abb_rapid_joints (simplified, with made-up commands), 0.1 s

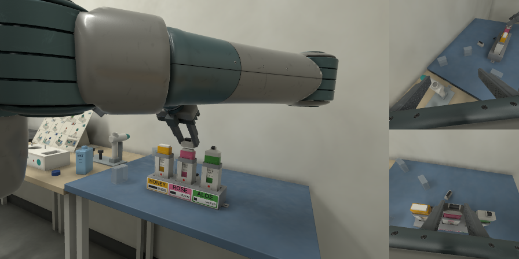R joints 94 45 -93 136 -130 92 96, 598 -192 980, 67 -5 -74, -7 -100 0, 50. L joints 54 50 -26 99 89 -80 159, 694 286 1036, 44 -63 -64, -82 -57 1, 128. Torso joints 646. Base. Camera -88 -473 1130, 92 35 -14, 37 -93 7
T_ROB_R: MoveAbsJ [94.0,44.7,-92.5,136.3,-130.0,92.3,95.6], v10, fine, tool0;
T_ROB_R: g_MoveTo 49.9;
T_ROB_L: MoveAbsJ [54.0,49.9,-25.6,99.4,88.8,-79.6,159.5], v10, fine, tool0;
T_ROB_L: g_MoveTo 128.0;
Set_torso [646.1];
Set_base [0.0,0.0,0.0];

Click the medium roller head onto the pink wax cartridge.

T_ROB_R: MoveAbsJ [93.5,44.6,-93.8,136.0,-130.7,91.7,95.8], v80, fine, tool0;
T_ROB_R: g_MoveTo 37.9;
T_ROB_L: MoveAbsJ [54.5,49.9,-25.7,99.3,88.9,-80.0,159.7], v20, fine, tool0;
Set_torso [642.0];
